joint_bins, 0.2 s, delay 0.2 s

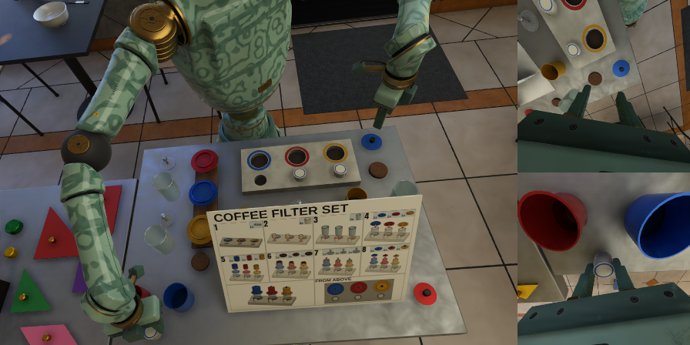R joints 70 69 -86 46 114 -69 24, 453 -682 32, 17 -10 -98, 48 87 -1, 34. L joints 95 16 -87 78 127 -114 111, 522 60 197, -1 0 -100, -19 98 0, 47. Torso joints 369. Base. Camera 730 -496 838, -43 30 -85, 69 72 -9

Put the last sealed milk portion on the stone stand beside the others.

136 137 129 146 123 118 142 64 128 128 128 128 128 128 128 108 128 128 128 128
